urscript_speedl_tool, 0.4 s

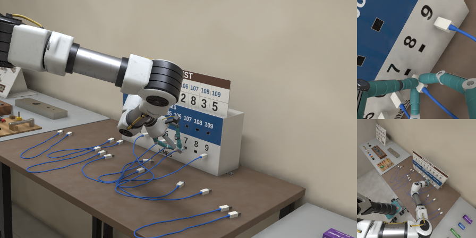R 41 573 1612, 52 66 55, -43 76 -49, 5, tips 0 -3 196, 11 4 199, -11 4 198. Base. Camera 646, 2 28 96, 100 -7 0

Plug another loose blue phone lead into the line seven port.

speedl(in_tool([0.001, -0.025, 0.024, 0.02, 0.00, 0.00]), a=5)
rq_move(242)
set_thumb([0.000, -0.004, 0.003])
set_index([0.000, 0.000, 0.000])
set_middle([0.000, 0.000, 0.000])
set_base([0.000, 0.000, 0.000])
